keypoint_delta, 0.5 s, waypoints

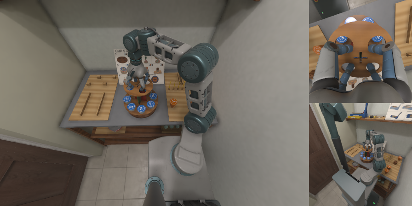R -102 486 458, -5 100 -2, -51 -1 86, 63, tips 0 -41 157, 41 0 157, 0 41 157, -41 0 157. Base. Camera 730, 0 84 54, 100 0 0

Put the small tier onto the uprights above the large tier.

R503510500492500513507501488t500518494i472500489m500472488r527500489
